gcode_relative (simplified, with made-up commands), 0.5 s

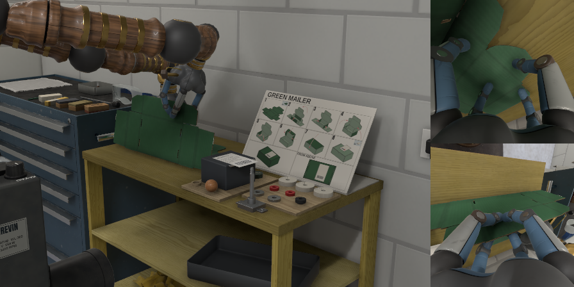R 769 49 164, -18 40 -90, 66 73 20, 1, tips 0 -10 177, 11 1 174, -2 11 178, -11 2 176. L 855 200 22, 0 -1 -100, -14 99 -1, 71, tips 0 43 179, 97 0 178, 0 -48 180, -74 0 179. Base. Camera -286 -1484 573, 60 75 -27, 78 -63 0

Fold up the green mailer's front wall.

T1 G91 G1 X-76.6 Y-9.2 Z-9.2 A-1.7 B14.2 C-0.5 S0.0
T1 M100 (index) -0.9 0.5 -1.1
T1 M100 (middle) 1.5 2.9 5.0
T1 M100 (ring) 1.2 -0.7 -1.1
T2 G91 G1 X-0.3 Y0.6 Z2.0 A0.0 B0.0 C0.0 S82.8
T2 M100 (thumb) 0.0 8.0 0.0
T2 M100 (index) 0.2 0.8 1.2
T2 M100 (middle) -3.7 -8.0 -3.5
